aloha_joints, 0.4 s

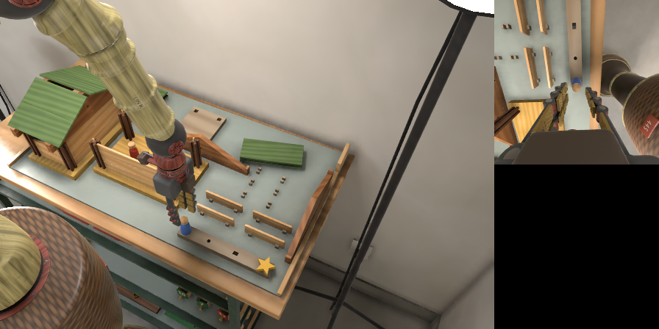R joints 8 7 48 110 1 16 65, 416 -53 121, 0 0 -100, -96 -28 0, 39. Torso joints 378. Base. Camera 95 -572 1025, 47 43 -77, 68 -73 0
[0.142, 0.120, 0.835, 1.912, 0.015, 0.272, 1.128, 0.29, 0.378, 0.000, 0.000, 0.000]

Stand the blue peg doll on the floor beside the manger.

[0.146, 0.152, 0.849, 1.889, 0.013, 0.250, 1.135, 0.29, 0.378, 0.000, 0.000, 0.000]
